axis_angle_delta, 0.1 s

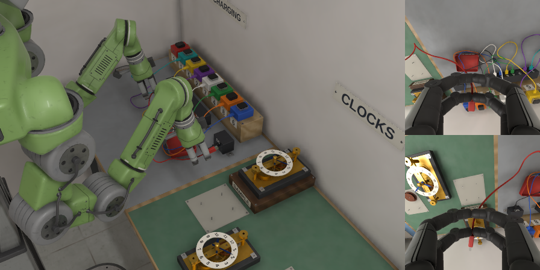R 453 -112 1053, 26 -5 -97, 17 99 -1, 0, tips 19 -7 130, 18 6 130, -18 7 130, -18 -9 130. L 463 241 1046, 25 -6 -97, 26 97 0, 0, tips 19 4 131, 18 -4 131, -18 -7 130, -18 7 130. Base. Camera 24 -906 1966, 36 64 -68, 87 -49 -1

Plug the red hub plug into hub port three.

right position: 0.0 0.0 0.0; gripper: 0.1; thumb: 0.0 0.2 -0.1; index: 0.0 -0.2 -0.1; middle: 0.0 -0.3 -0.2; ring: 0.0 0.3 -0.2
left position: 0.0 0.0 0.0; thumb: 0.0 -2.3 -2.1; index: 0.0 3.5 -3.6; middle: 0.0 3.2 -3.0; ring: 0.0 -3.1 -3.0
base: 0.0 0.0 0.0
